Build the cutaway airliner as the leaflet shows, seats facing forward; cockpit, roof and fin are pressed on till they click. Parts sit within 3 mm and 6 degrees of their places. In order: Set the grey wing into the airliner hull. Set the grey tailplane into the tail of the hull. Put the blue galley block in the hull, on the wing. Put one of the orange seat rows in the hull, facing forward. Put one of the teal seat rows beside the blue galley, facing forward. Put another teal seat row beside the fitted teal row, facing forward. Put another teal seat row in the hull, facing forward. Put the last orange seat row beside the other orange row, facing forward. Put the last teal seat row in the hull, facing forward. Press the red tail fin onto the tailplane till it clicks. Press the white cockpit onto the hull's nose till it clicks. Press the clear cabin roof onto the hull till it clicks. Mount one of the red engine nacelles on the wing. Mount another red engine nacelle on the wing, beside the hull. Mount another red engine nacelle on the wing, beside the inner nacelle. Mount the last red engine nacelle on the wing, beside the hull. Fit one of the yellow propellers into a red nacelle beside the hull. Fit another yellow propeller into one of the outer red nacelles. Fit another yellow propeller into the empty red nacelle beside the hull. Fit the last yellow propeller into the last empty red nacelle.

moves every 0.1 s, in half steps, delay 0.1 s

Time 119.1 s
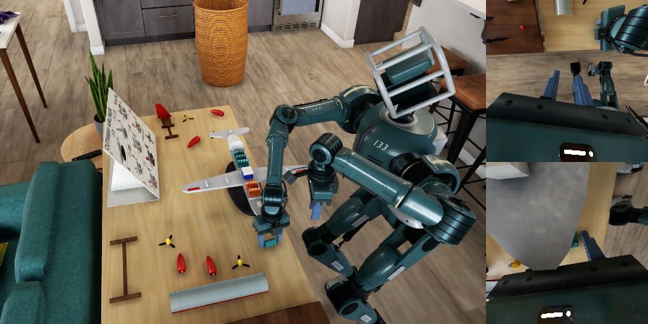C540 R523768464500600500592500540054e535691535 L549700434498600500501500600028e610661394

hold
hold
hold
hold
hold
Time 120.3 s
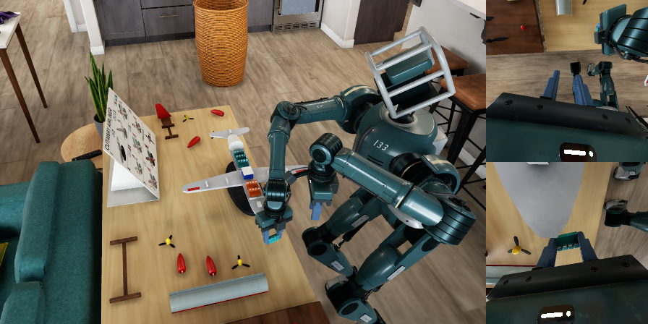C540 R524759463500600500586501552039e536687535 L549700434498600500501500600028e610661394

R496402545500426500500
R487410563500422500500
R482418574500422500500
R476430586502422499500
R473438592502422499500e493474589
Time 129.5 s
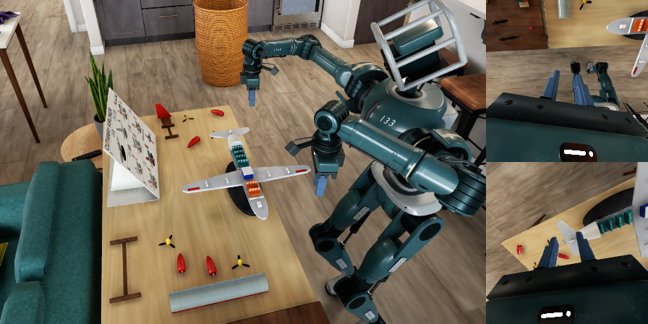C540 R508707589500600500505500400035e565669634 L549677434499600500501500600028e610639394

hold
B501499501
B502496501
B503493502
B503490503
B504488504
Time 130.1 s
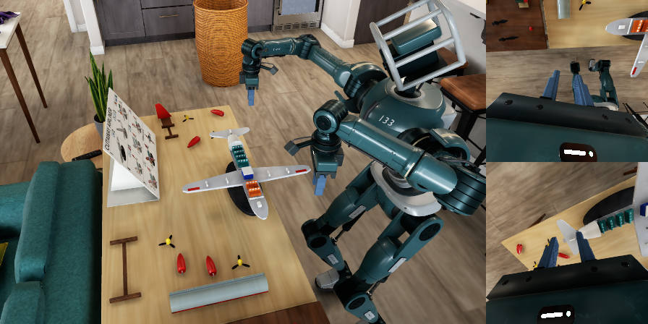C540 R507707589500600500506500400035e564669635 L548677435498600500500500600028e610639395

B505485505
B506482506
B507479507
B508477507
B509475508
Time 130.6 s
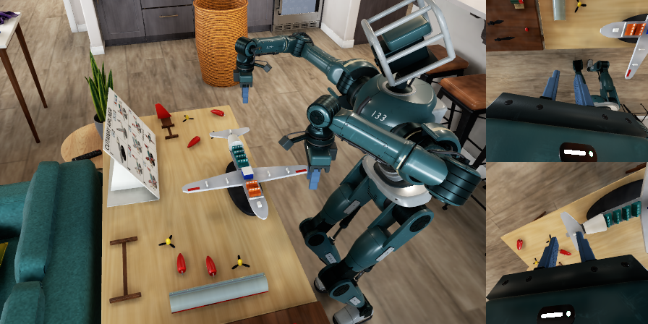C540 R501707594500600500508500400035e557669641 L545677441498600500498500600028e607639402

B510473509
B511470509
B512468510
B512466511
B513465511
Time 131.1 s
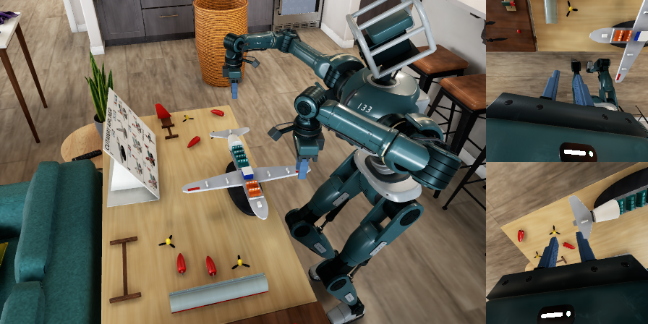C540 R490707603500600500511500401035e544669652 L538677451498600500495500600028e602639414

B513464511
B514462512
B514461513
B514460513
B515459513
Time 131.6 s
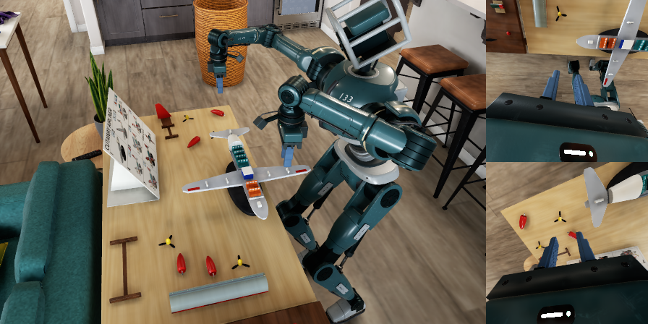C540 R474707613500600499515500401035e527669664 L530677464498600500491500600028e595639429

B515458513
B515459513
B515459513
B515459513
B515459513
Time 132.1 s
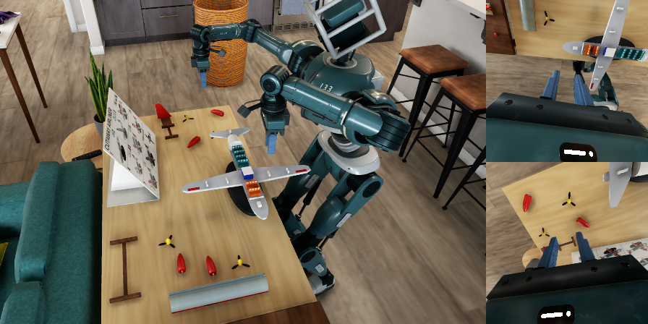C540 R457707624500600499520500402035e506669678 L519677477498600500486500599028e586639446

B515459513
B514460513
B514461513
B514462513
B513463512
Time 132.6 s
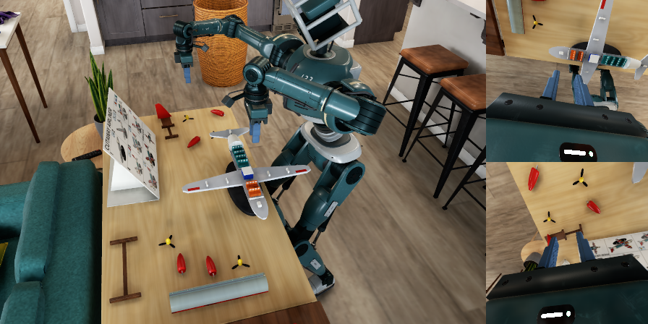C540 R439707634500600499524499403035e486669690 L508677491498600500482500598028e576639462

B513464511
B512465511
B512467510
B511469510
B510471509
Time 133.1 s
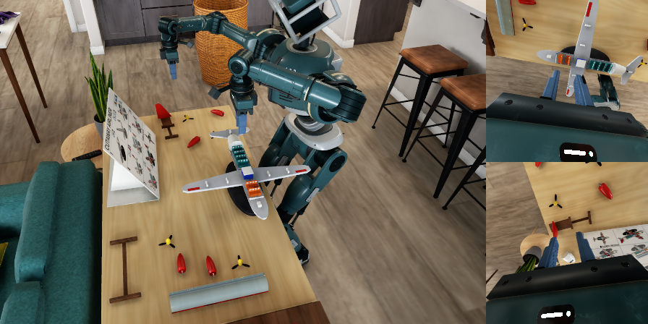C540 R423707642500600499528499404035e468669700 L498677502499600500478500597028e567639476

B509474509
B509476508
B508479507
B507481506
B506483505
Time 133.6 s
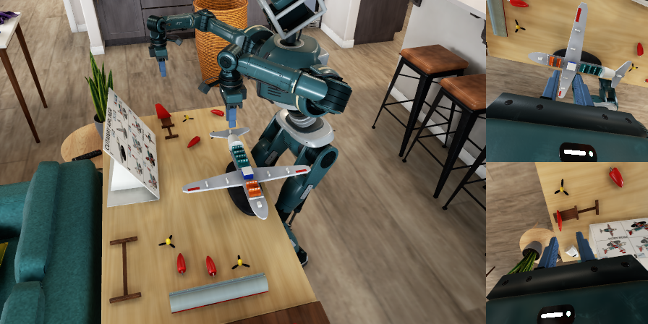C540 R411707648500600499531499405035e454669707 L490677509499600500475500597028e560639486

B505486504
B504489503
B503492503
B502494502
hold
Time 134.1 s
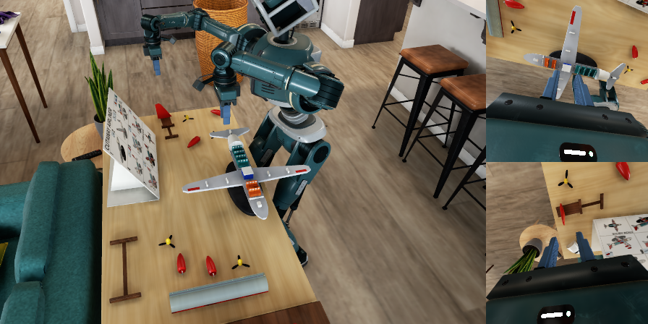C540 R405707650500600499533499405035e447669710 L486677513499600500473500596028e557639491

hold
hold
hold
hold
R499520503
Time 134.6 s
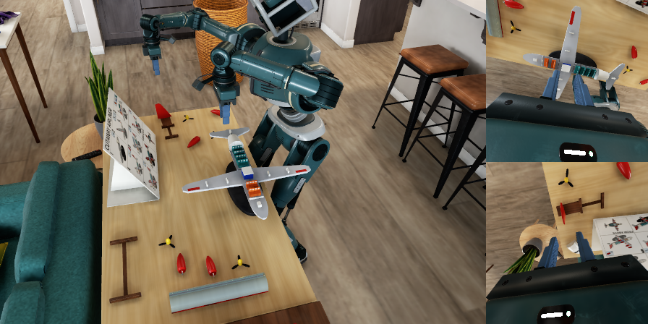C540 R404707650500600499533500405035e447669710 L486677513499600500473500596028e556639491

R500542504
R502568508
R502588508
R501602511500502500500
R502606513
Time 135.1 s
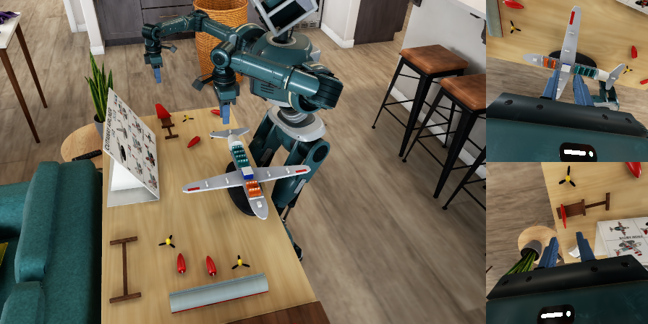C540 R405719652500600500533500406035e448672712 L486677513499600500473500596028e556639491

R501594511
R502578508
R501554506
R500534504
R501518502
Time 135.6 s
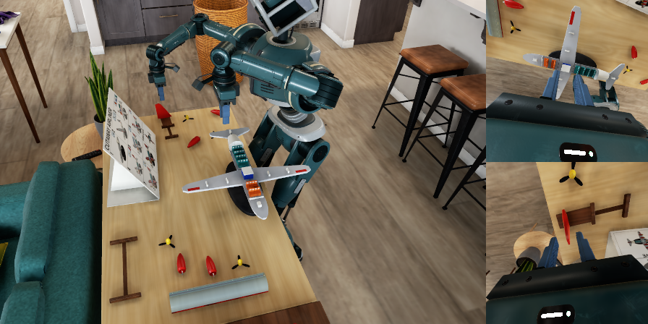C540 R405742655500600500532500405035e450676714 L486677513499600500473500596028e556639491

R500508500
R500502500
hold
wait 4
R500510500
R498524501
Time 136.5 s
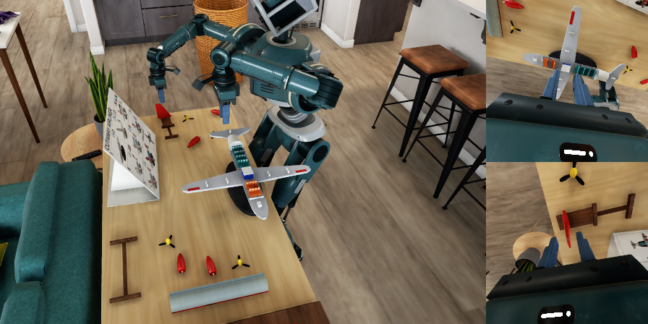C540 R405744655500600500532500405035e450677714 L486677513499600500473500596028e556639491

R501546502502500499500
R500562500
R500572500e485504488
R500570500e486504485
R500556500e490506489
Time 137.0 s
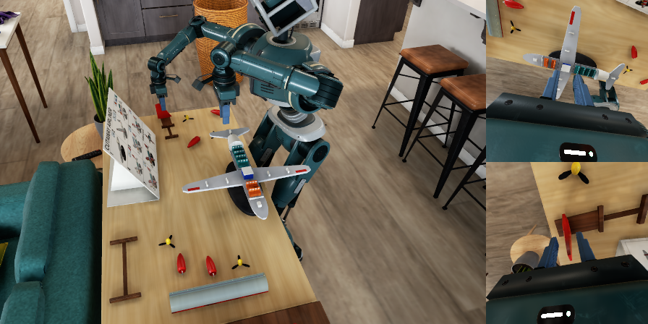C540 R405757655500600501532501405035e448678712 L486677513499600500473500596028e556639491

R500542500e494512492
R500524500e495508494
R500512500
hold
hold
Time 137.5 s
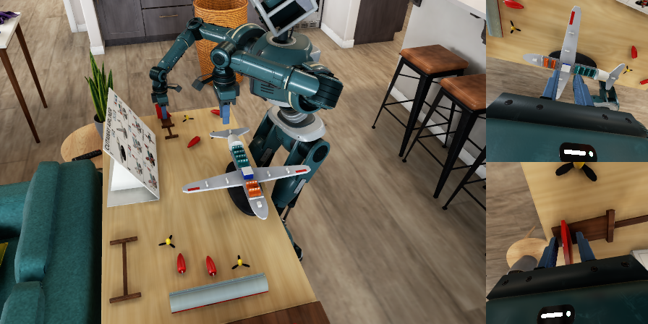C540 R405766655500600501532501405035e446680710 L486677513499600500473500596028e556639491

R500500500500500500471
hold
hold
hold
hold
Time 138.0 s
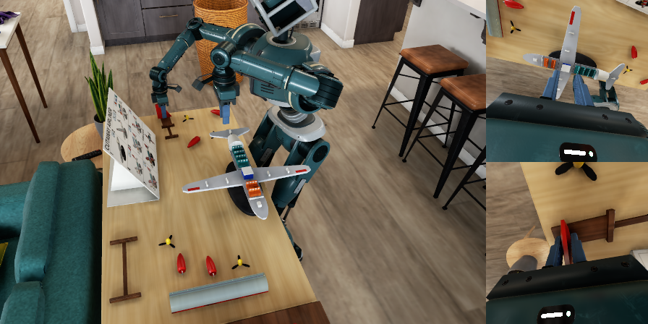C540 R405766655500600501532501405017e446680709 L486677513499600500473500596028e556639491

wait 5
R501500502
hold
hold
hold
R502482499
R507462496500504500500
R527450478500516500500
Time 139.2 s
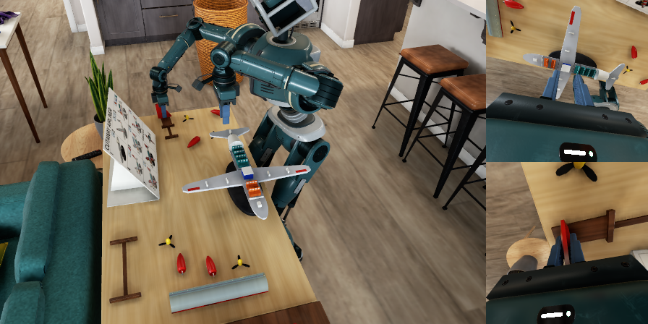C540 R405765655500600501532501405013e446680710 L486677513499600500473500596028e556639491

R551452459500528500500
R568456443500538500500
R576458437500544500500
R578462433500546500500
R578466433499546498500
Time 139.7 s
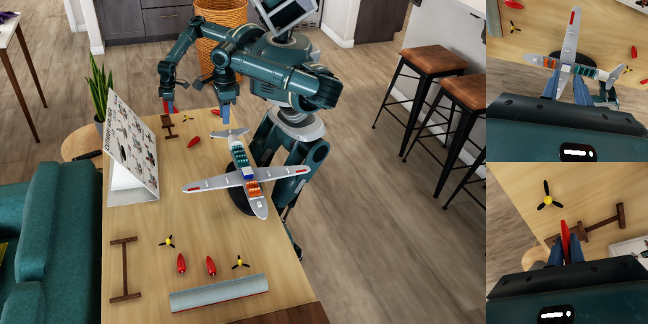C540 R418753644499600500507500400013e447678711 L486677513499600500473500596028e556639491

R580468433499548498500
R578470433499548498500e463490454
R580472433500548500500
R580474433500548500500
R581474434499548498500
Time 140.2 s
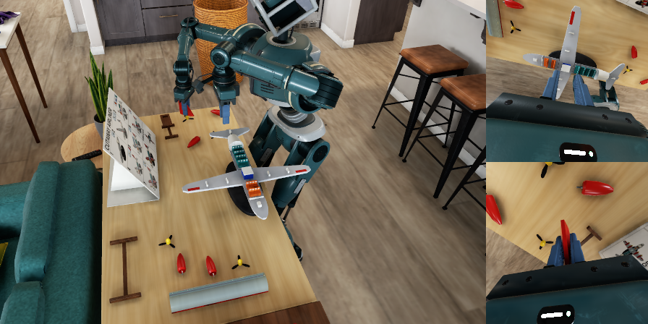C540 R437745629500600500470500405013e439676700 L486677513499600500473500596028e556638491

R580476433499548498500
R582476432499548498500e461490401
R582478432500548500500e464486388
R582478432500548500500
R580482433500548500500
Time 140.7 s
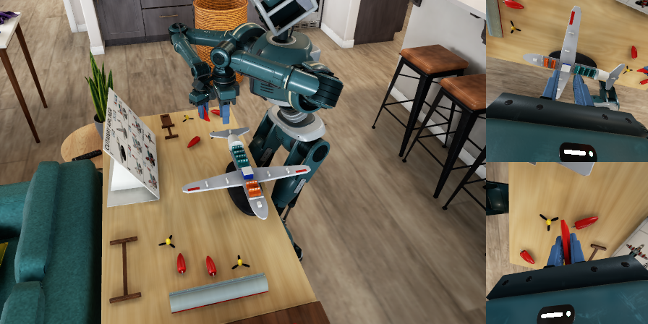C540 R460738609500600500430500428013e428674676 L486677513499600500473500596028e556638491

R582484432497550499500
R582486432499548498500
R572492439499542498500
R558498451500536500500
R540504469498526501500
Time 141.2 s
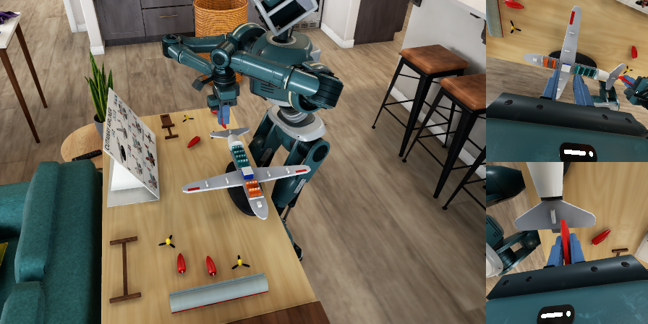C540 R481735592501600500408501462013e427674644 L486677513499600500473500596028e556638491

R522508482498514501500e510500466
R510508493499506498500e506500486
R504504496
R501500497
R501502497500502500500
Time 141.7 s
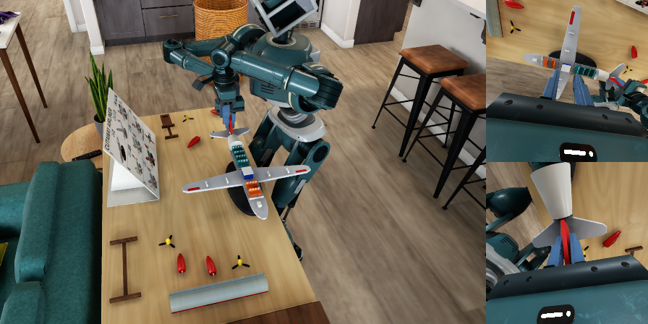C540 R487736587501600500403501474013e429675635 L486677513499600500473500596028e556639491

hold
R500500500500500500500
hold
hold
hold
R500502500
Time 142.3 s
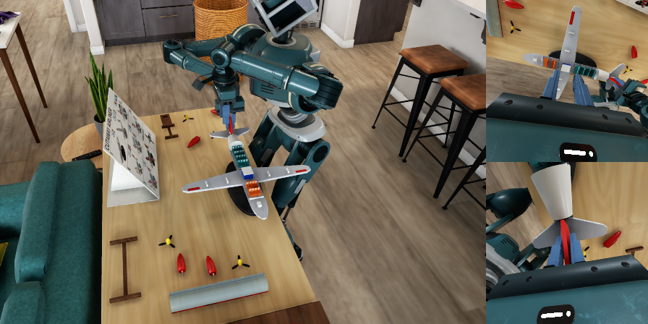C540 R487736587501600499403501475013e429675635 L486677513499600500473500596028e556639491

R501506502
R501508502
R501508502
R500506500
R500506500
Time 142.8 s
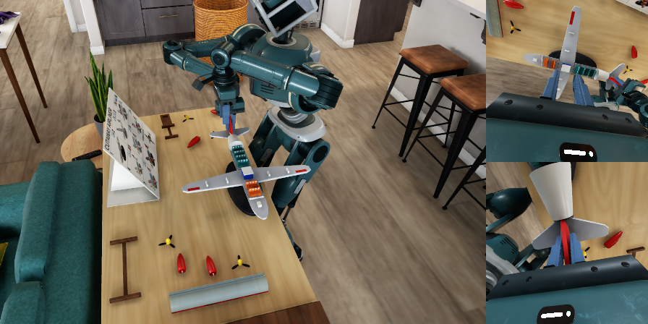C540 R487738587501600500403501475013e429676635 L486677513499600500473500596028e556639491

R500506500
R500508500
R500510500
R500510500
R500510500
